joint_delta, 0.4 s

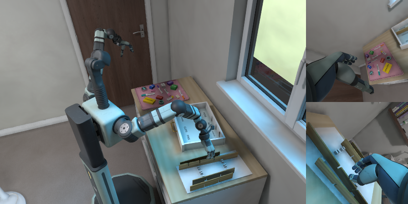R joints 122 31 12 88 67 -13 60, 442 -484 833, 0 0 -100, -34 -94 0, 13, tips 13 26 104, 18 52 105, 4 52 105, -10 53 102. L joints 163 -10 -62 79 -77 -38 26, 463 327 1251, 0 0 -100, -100 0 0, 81, tips 13 10 103, 18 -89 104, 3 -89 105, -11 -90 102. Torso joints 671. Base. Camera -380 -1086 2025, 47 64 -60, 76 -64 -9

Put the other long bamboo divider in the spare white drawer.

R442495507473473516519498t500501500i500498500m500498500r500498500 L500500500501500500500500 B500500500
